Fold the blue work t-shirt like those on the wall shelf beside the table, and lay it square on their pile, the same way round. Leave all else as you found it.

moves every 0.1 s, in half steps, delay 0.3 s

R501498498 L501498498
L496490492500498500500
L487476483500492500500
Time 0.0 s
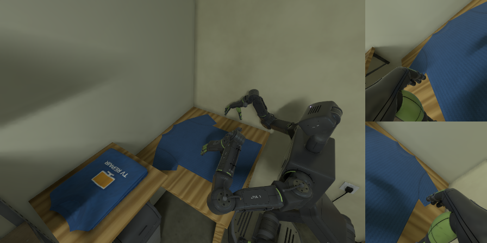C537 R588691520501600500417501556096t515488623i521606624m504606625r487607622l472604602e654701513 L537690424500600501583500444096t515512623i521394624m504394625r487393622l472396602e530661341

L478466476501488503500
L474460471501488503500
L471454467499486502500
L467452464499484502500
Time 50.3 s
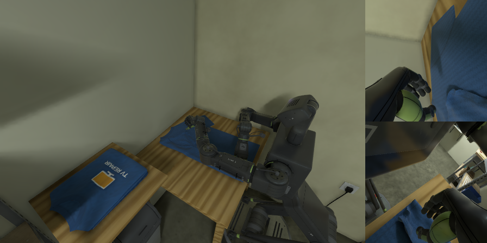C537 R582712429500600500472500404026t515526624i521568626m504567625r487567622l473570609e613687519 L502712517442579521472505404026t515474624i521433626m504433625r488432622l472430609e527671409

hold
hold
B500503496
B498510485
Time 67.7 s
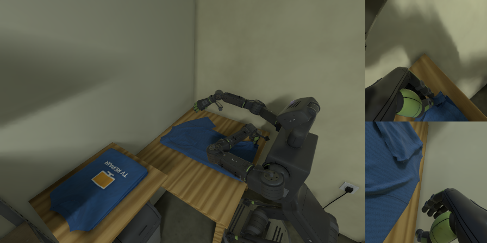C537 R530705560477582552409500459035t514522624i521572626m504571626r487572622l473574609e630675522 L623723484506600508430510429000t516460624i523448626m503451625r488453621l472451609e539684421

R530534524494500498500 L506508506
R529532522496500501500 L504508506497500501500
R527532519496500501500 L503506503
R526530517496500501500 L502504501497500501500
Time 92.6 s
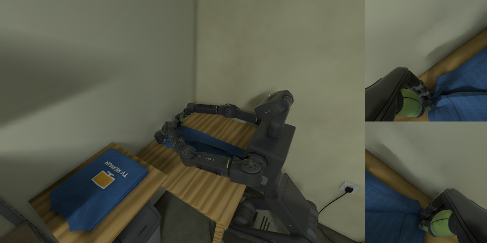C537 R487732547503600498417503556000t515539626i521552626m504552626r488547622l472549610e582682522 L453731498503600499583497444001t515464626i522448626m503450627r488450622l472451610e502679414

hold
Lt503466484
hold
Lm498512493
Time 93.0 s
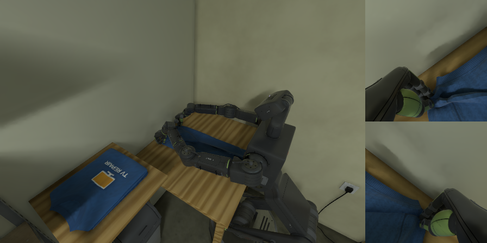C537 R487732547503600498417503556000t514541625i521553626m504552626r488547622l472549610e582682522 L453731498503600499583497444000t516462625i523447626m503450627r488453622l472451610e502679414

hold
hold
hold
R504496499 L501498496
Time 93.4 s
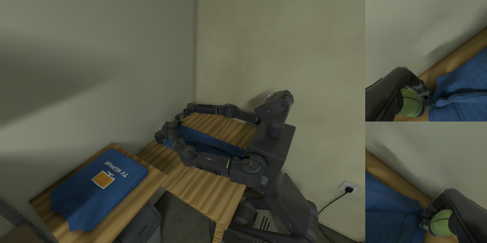C537 R487732547503600498417503556000t514541625i521553626m504552626r488547622l472549610e582682522 L453731498503600499583497444000t516462625i522447626m505450627r488453621l472451610e502679414

R504488499 L504490495
R507480498 L504480493499500502500
R510470495503500503500 L509470492501500504500
R513466492503500505500 L511466491503500505500
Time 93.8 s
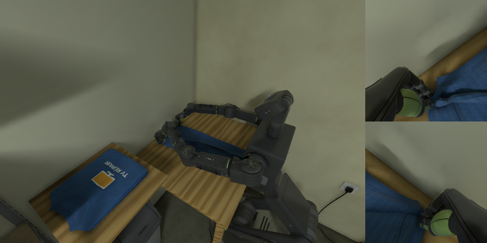C537 R487731547503600498417503556000t514542625i521553626m504552626r488547622l472549610e582682522 L453731498503600498583497444000t515461625i522447626m503450627r488453621l472451610e502679414

R514468490503500505500 L511468491503500503500e491488482
R511472491503500505500e515488513 L511472493503500503500e490486484
R511476493 L511476491503500503500
L508486494
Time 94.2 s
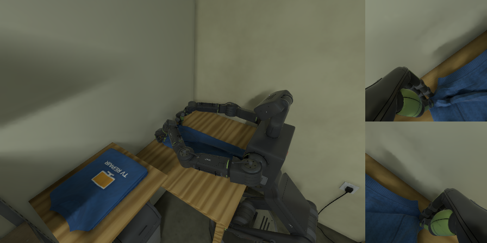C537 R489726547501600500417501556000t514542625i521553626m504552626r488547622l472549610e585681525 L455726496500600499583499444000t515461625i522447626m503450627r488453621l472451610e500678410

R503494497 L503494497
hold
hold
hold
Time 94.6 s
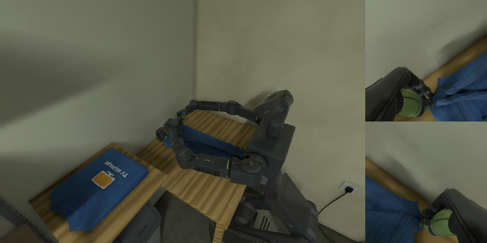C537 R491722546499600501417499556000t514542625i521553626m504552626r488547622l472549610e588679528 L456722495499600501583502444000t515461625i522447626m503450627r488453621l472451610e498675406

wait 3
R503498499502500501500
hold
R505494497501500503500 L503492497501500503500
R506484496 L506484494
R508476494501500503500 L509478492503500505500
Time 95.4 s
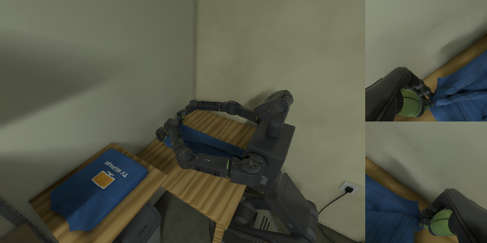C537 R491722546499600501417498556000t514542625i521553626m504552626r488547622l472549610e588679528 L456722495499600501583501444000t515461625i522447626m503450627r488453621l472451610e498675407

R511472493503500505500 L511474491503500505500
R515472492504500506500 L514472488503500505500
R518468489504500506500 L516468488503500505500
R520464490503500505500 L517464487504500506500
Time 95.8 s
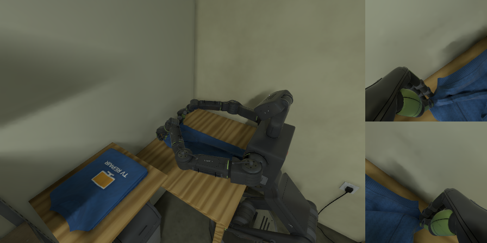C537 R491719545497600502417496556000t514542625i521553626m504552626r488547622l472549610e590678529 L457719495496600503583505444000t515461625i522447626m503450627r488453621l472451610e497675405

R519462487503500505500 L522462484504500506500
R521460486504500506500 L523460482504500506500
R524456485504500508500 L525456483504500506500
R526454485504500508500 L527454481504500508500e494478481
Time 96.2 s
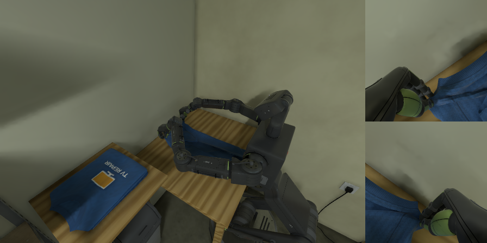C537 R495712543493600505418491556000t514542625i521553626m504552626r488547622l472549610e594677532 L461712492492600505582509444000t515461625i522447626m503450627r488453621l472451610e495673400

R527454481506500508500 L530454478504500508500
R530454480506500508500 L533454477506500508500
R530454480506500508500 L533454475506500508500
R530452480506500508500e524484512 L535454476506500508500
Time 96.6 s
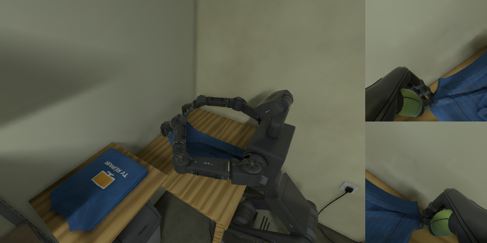C537 R500703540487599509418484556000t514542625i521553626m504552626r488547622l472549610e599675536 L466703489487599509582516444000t515461625i522447626m503450627r488453621l472451610e493670395

R532454479506500508500e524480512 L535454476506500508500
R531456481504500508500 L535456478504500508500
R530458480504500506500 L533458477504500508500
R527460481504500506500 L532460479504500508500
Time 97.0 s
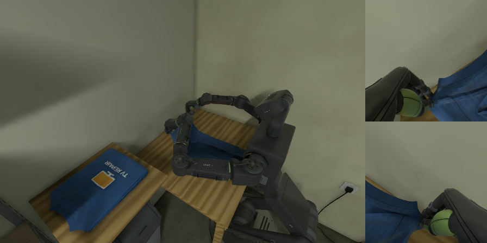C537 R506693536481597513420476555000t514542625i521553626m504552626r488547622l472549610e605672538 L473693484481597513580524446000t515461625i522447626m503450627r488453621l472451610e492666389

R525466483504500506500 L530466480503500505500
R518474489 L522474484501500503500e500484494
R508486494 Le501488498
hold
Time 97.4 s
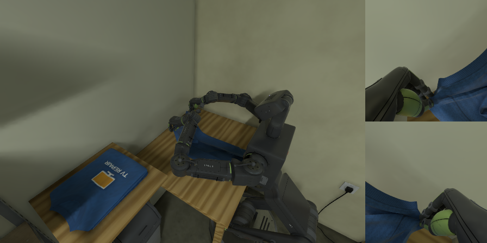C537 R512684532476596517421470554000t514542625i521553626m504552626r488547622l472549610e609669540 L480684480475595517579530446000t515461625i522447626m503450627r488453621l472451610e492663386

hold
hold
L503496499
hold
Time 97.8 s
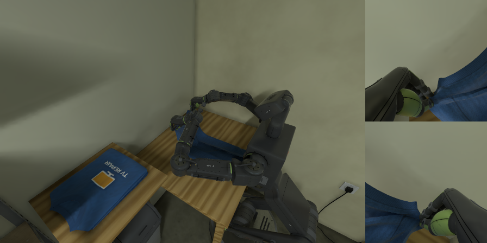C537 R513682531475595517421470554000t514542625i521553626m504552626r488547622l472549610e610668541 L482682478475595517579530447000t515461625i522447626m503450627r488453621l472451610e492661385

L503496499
hold
hold
hold
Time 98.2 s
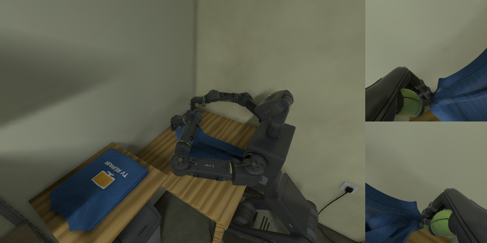C537 R513682531475595517421470554000t514542625i521553626m504552626r488547622l472549610e610668541 L482682478475595517579530447000t515461625i522447626m503450627r488453621l472451610e492661385

hold
hold
hold
hold
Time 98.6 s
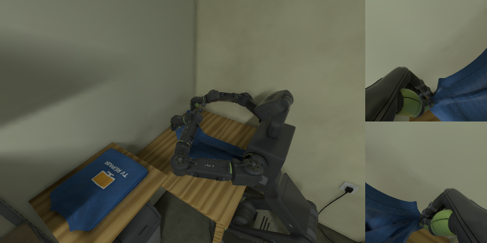C537 R513682531475595517421470554000t514542625i521553626m504552626r488547622l472549610e610668541 L482682479475595517579530447000t515461625i522447626m503450627r488453621l472451610e492661385

B498500500
B491501498
B481502496
R508494494501500503500 L506492494501500503500 B470504495
R509492492 B461505493
B453506491
B446506490
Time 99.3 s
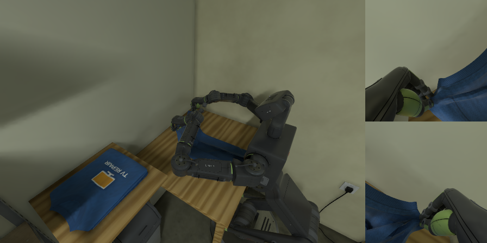C537 R516683530476595517421470554000t514542625i521553626m504552626r488547622l472549610e614668538 L484683477475595517579530446000t515461625i522447626m503450627r488453621l472451610e494661383

L500500500 B441507490
B437508489
B435508488
B434508488
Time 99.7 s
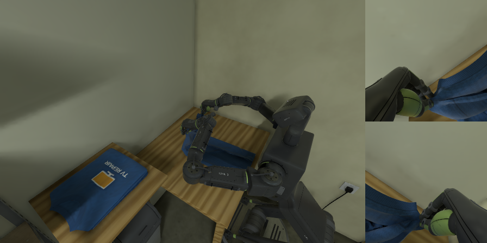C537 R534682518475595518423469556000t514542625i521553626m504552626r488547622l472549610e632668524 L501682466474595518577531444000t515461625i522447626m503450627r488453621l472451610e508661372

B434508488
B436508488
B440507489
B445507490
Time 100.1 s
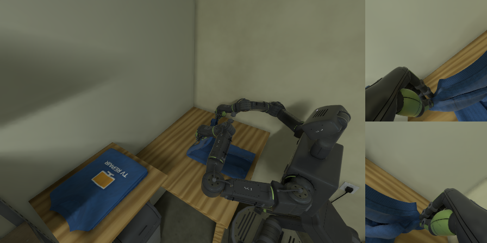C537 R559682501475595519425469559000t514542625i521553626m504552626r488547622l472549610e657668504 L524682450475595519575531442000t515461625i522447626m503450627r488453621l472451610e528661357

B452506491
B460505492
B469503494
B478502496
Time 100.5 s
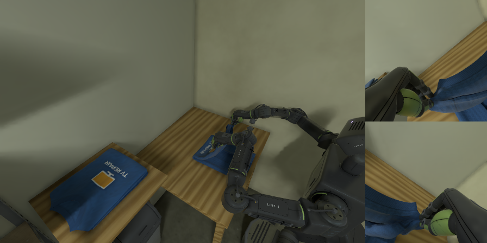C537 R582682484476595520427469561000t514542625i521553626m504552626r488547622l472549610e679668484 L545682435476595520573531439000t515461625i522447626m503450627r488453621l472451610e546661341

B488502498
hold
hold
hold
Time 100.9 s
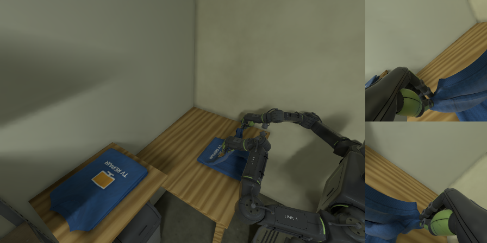C537 R594682475476595521428469562000t514542625i521553626m504552626r488547622l472549610e691668473 L557681426476595520572531438000t515461625i522447626m503450627r488453621l472451610e555661333

hold
hold
hold
hold
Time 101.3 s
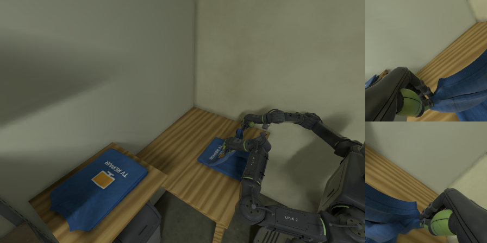C537 R593683475477595520428469563000t514542625i521553626m504552626r488547622l472549610e692668472 L556682426476595520572531437000t515461625i522447626m503450627r488453621l472451610e555661332

hold
hold
hold
R508506494504500506500 L513506492504500506500
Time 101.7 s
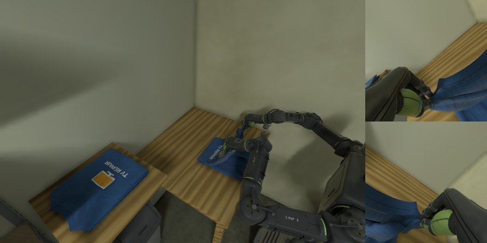C537 R594682474477595521428469563000t514542625i521553626m504552626r488547622l472549610e692668472 L557682426476595520572531438000t515461625i522447626m503450627r488453621l472451610e555661332

R515514492509500511500 L523514487509500511500
R520520492511500512500 L526520483510498514500
R520522490512498514500 L526522483512498514500
R520524490513498517500 L528526484514500515500
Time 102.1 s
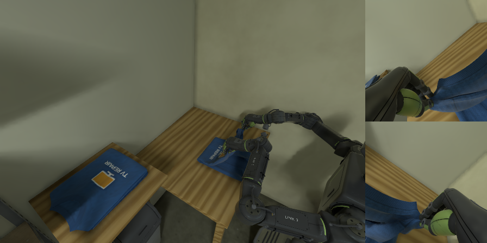C537 R594683474475594522429467562000t514542625i521553626m504552626r488547622l472549610e693669472 L558682425475594521571533438000t515461625i522447626m503450627r488453621l472451610e555662332

R520528490513500517500 L529530482514500515500
R523530488513500517500 L531532483515498518500
R523532487515498518500 L531534483515498519500
R526536485517498520500 L531536483517498520500
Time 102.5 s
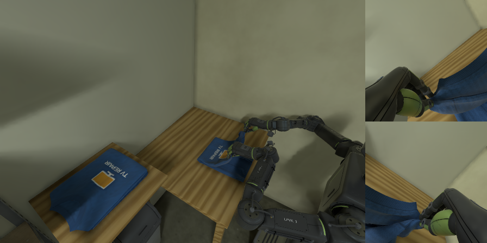C537 R598688473465589530433454558000t514542625i521553626m504552626r488547622l472549610e701675472 L563688422465589530567546442000t515461625i522447626m503450627r488453621l472451610e555666330

R526538485519498521500 L529538482519498521500e504532508
R528540484518500523500 L529540482519498521500
R528542484518500523500e538540485 L528540484518498523500
R528542484518498523500e537538483 L526542485518498523500
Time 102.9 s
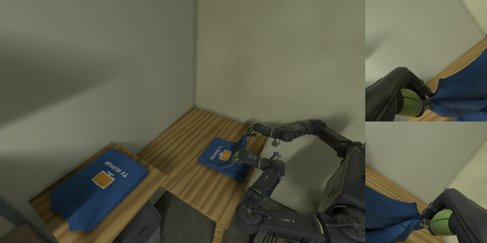C537 R603695470453579539440439551000t514542625i521553626m504552626r488547622l472549610e709683471 L569695419453579539560562449000t515461625i522447626m503450627r488453621l472451610e555674331

R526542485520498523500e531538483 L524542485518498523500e516558509
R523540487519500521500 L521540486519500521500e519568500
R519536487517500520500 L518538489517500520500e521566494
R516534488513500517500 L516534490513500517500e523560493
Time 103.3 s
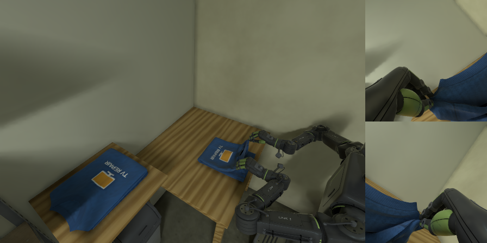C537 R608704468441564549451423541000t514542625i521553626m504552626r488547622l472549610e718692468 L575704416440564549549577459000t515461625i522447626m503450627r488453621l472451610e558682334

R514532490512500514500 L514532490512500514500e521556486
R511530493511500512500 L511530491511500512500e521552486
R511526493509500511500 L511528493509500511500e521546486
R508524494509500511500 L508524494509500511500e519538487
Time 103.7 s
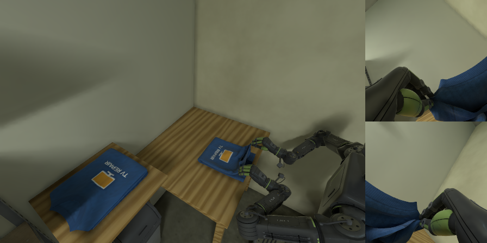C537 R612712465432548555463412531000t514542625i521553626m504552626r488547622l472549610e722699464 L579712414432548555537588469000t515461625i522447626m503450627r488453621l472451610e562696333

R508522494509500511500 L506522494510500509500e518530491
R506520494508500509500 L506520494508500509500e515526492
R506514496506500508500 L506516496506500508500e515524492
R503508497 L503508497
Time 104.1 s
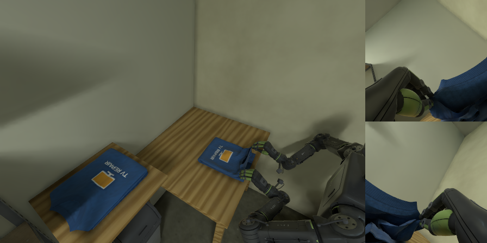C537 R614717464429539558470408525000t514542625i521553626m504552626r488547622l472549610e723704462 L581718413429539558530592475000t515461625i522447626m502450627r488453621l472451610e566706330

R501502498 L501500498502500501500
hold
hold
hold
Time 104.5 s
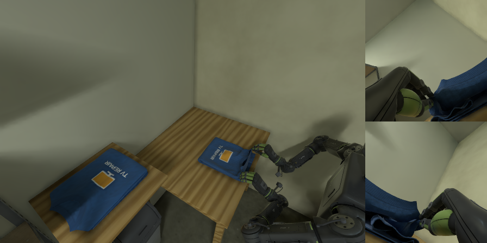C537 R616722463426531560476405520000t514542625i521553626m504552626r488547622l472549610e723706460 L582722412426531560524595480000t515461625i522447626m502450627r488453621l472451610e569711328

hold
L499500497
R498496499
L499500497
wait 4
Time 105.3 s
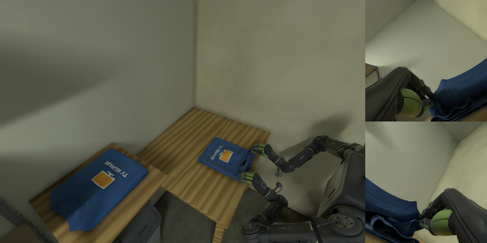C537 R615721464426531560476405520000t514542625i521553626m504552626r488547622l472549610e722706460 L582722412427531560524595480000t515461625i522447626m502450627r488453621l472451610e569711328

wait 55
Rt504525488i499486494m500494496r500503500l499503500 Lt503474488i498514494m502507495r500496501l499497500
R501498496t502505496i500500498m500506498r499510501l498513501 L501498496t501493496i499497500m501493499r499486502l498491501e504508493
Rt501485500i500513500m500513499r499520501l499519500 Lt500512500i499486500m500481501r499481501l499480500e507510492
Rt501479500i500516499m501518500r500522501l501520500 Lt500517500i499484499m501486499r500482499l500482500
Rt501478501i500516500r501514500l502512499 L501498498t500520501i498484499m501488499r501489499l501489499
Rt500490500i500508499r501506499l501506499 Lt500510500i499492499m501494498r501493499l501493499
Rm500502500 Lt500503500i499498500
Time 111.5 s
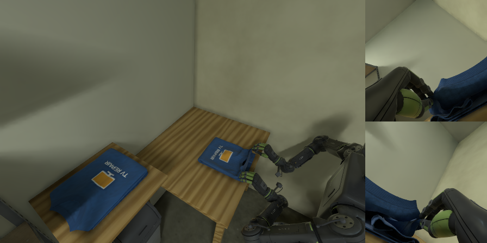C537 R615722463426531560476405520000t514542623i521556626m504557624r487557622l471560610e723706460 L582722412427531560524595480002t515460623i522443626m503442626r487442623l471442610e570712327

R501498498t500501500l500501500 Lt500499500m500499500l501497500
hold
hold
R503498497
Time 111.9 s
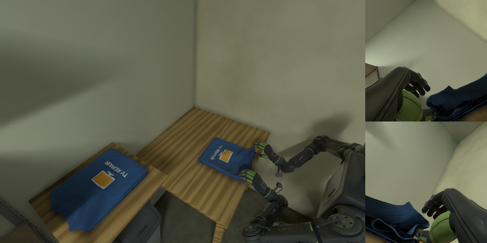C537 R615722463426531560476405520033t515522624i521570625m504571625r488571622l472572609e723706460 L582722412426531560524595480033t515478624i521429625m504430625r488429622l472428609e570712327

R503496497 L503496497e504510493
R504494495 L506496496e508514488
R504494493 L506496494e508514488
R507496492 L504494493e507512490
R509496492502502501500 L507496492e507512490
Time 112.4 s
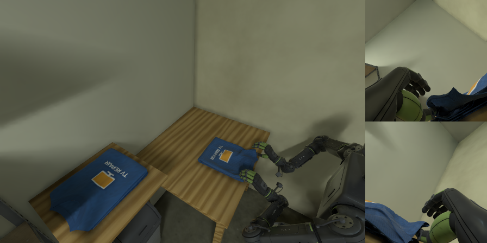C537 R616722463426531560476405520033t515523624i521570625m504571625r488571622l472573609e723706460 L583722412427531560524595480032t515477624i521430626m504430625r488429622l473427609e570713326

R509494492 L509496492e510512489
R511496491 L511498491e512514489
R516496488499500497500 L514496488e515518486
R522494484497500497500 L522494484499500497500e521526481
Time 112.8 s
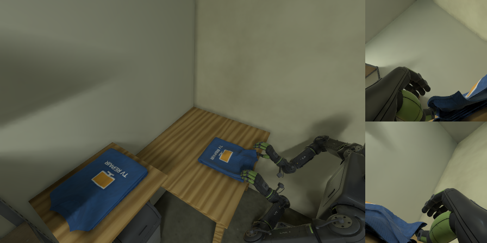C537 R617721462427531561476405519033t515523624i521570625m504571625r488571622l472573609e724706460 L584721411426531560524595480032t515477624i521430626m504430625r488429622l473427609e572716324

R526490479496502494500 L528490480496500494500e524528478
R529484474494502492500 L533486477492500491500e526528479
R528476473491504489500 L531478476489500488500e527528481
R523470474488506486500 L528470480488500486500e530526486
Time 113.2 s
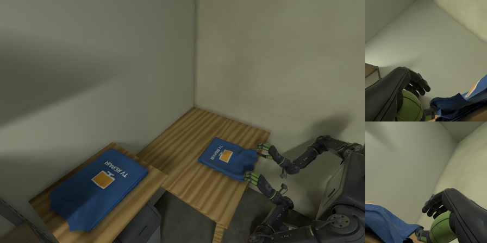C537 R621720459427533560475406521033t515523624i521570625m504571625r488571622l472573609e726705460 L588720408427533560525594479032t515477624i521430626m504430625r488429622l473427609e575720321

R514474482489504488500 L517476487491500489500e521518492
L506488494
hold
hold
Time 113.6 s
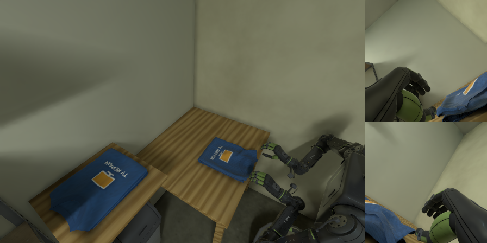C537 R627715454433544560467410529033t515523624i521570625m504571625r488571622l472573609e730703460 L594716404430544557534590472032t515477624i521430626m504430625r488429622l473427609e581726317

hold
hold
hold
hold
hold
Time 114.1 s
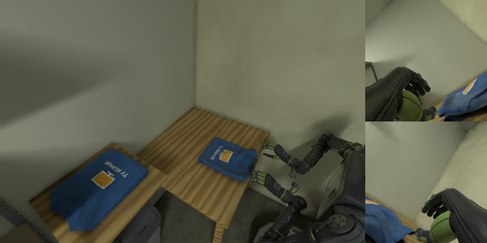C537 R627715454433545559466411530033t515523624i521570625m504571625r488571622l472573609e730702460 L595715403431545556535589471032t515477624i521430626m504430625r488429622l473427609e582727316

L500500500501500498500
hold
Re501496498 Le501492496
Re499490496 Le502486494
R501500498e499486496 Le502482492
Re499486496 Le503478490
Re498482493 L499500497e505474491
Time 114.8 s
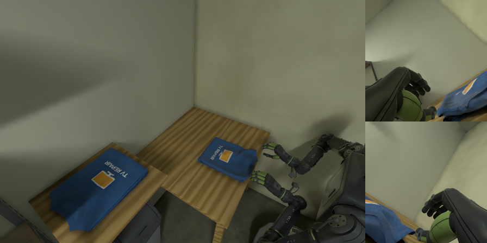C537 R627715454433545559466411530033t515523624i521570625m504571625r488571622l472573609e730702460 L595715404431545556535589471032t515477624i521430626m504430625r488429622l473427609e582727316

R498500499e496480492 Le505472491
Re496478492 Le507468492
Re496474492 Le507466492
Re494474492 Le508464494
